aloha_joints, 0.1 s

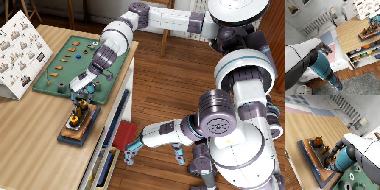R joints 122 13 -87 92 57 -74 62, 779 207 948, 0 0 -100, 93 36 0, 14, tips 16 34 154, 28 81 154, 9 55 87. L joints 15 78 72 104 87 -108 3, 451 679 1228, 1 0 -100, -100 0 -1, 119, tips 21 14 152, 30 -130 154, 6 -130 154. Torso joints 352. Camera 505 1171 1927, 0 -73 -68, -100 -6 6
[0.267, 1.361, 1.252, 1.819, 1.523, -1.877, 0.054, 1.00, 0.021, 0.014, 0.152, 0.030, -0.130, 0.154, 0.006, -0.130, 0.154, 2.122, 0.218, -1.516, 1.603, 0.994, -1.293, 1.076, 0.12, 0.016, 0.034, 0.154, 0.028, 0.081, 0.154, 0.009, 0.055, 0.087, 0.352]

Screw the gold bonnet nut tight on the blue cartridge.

[0.267, 1.361, 1.252, 1.819, 1.523, -1.877, 0.054, 1.00, 0.021, 0.014, 0.152, 0.030, -0.130, 0.154, 0.006, -0.130, 0.154, 2.122, 0.218, -1.516, 1.602, 0.993, -1.294, 1.076, 0.00, 0.021, 0.034, 0.154, 0.023, 0.082, 0.154, 0.009, 0.055, 0.087, 0.352]
